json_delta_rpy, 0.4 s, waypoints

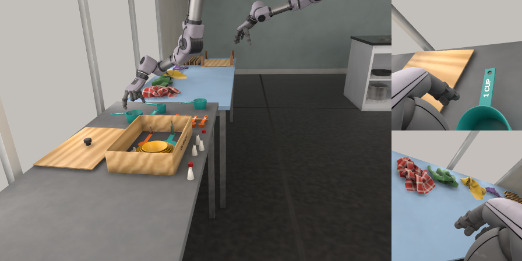R 312 -368 341, 0 0 -100, 100 0 0, 96, tips 15 -12 123, 26 105 124, 5 106 125, -16 106 122, -40 102 103. L 397 399 100, 0 -3 -100, 3 -100 3, 96, tips 15 13 123, 26 -102 126, 5 -106 125, -11 -40 66, -27 -38 60. Base. Camera -984 1159 573, 70 -60 -38, -66 -75 -4

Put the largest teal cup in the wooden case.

{"right": {"position": {"x": -0.6, "y": -0.2, "z": -0.1}, "rotation": {"roll": 0.0, "pitch": 0.1, "yaw": 0.0}}, "left": {"position": {"x": 8.1, "y": 6.2, "z": -6.0}, "rotation": {"roll": 1.4, "pitch": -0.3, "yaw": 1.4}, "thumb": {"thumb_x": 0.2, "thumb_y": -0.6, "thumb_z": -0.2}, "index": {"index_x": 0.5, "index_y": -4.2, "index_z": -1.7}, "middle": {"middle_x": 0.0, "middle_y": -0.6, "middle_z": -0.1}, "ring": {"ring_x": -0.2, "ring_y": -0.1, "ring_z": -0.6}, "little": {"little_x": -0.3, "little_y": -0.1, "little_z": -0.7}}, "base": {"forward": -0.3, "left": 0.3, "turn_left": 0.0}}
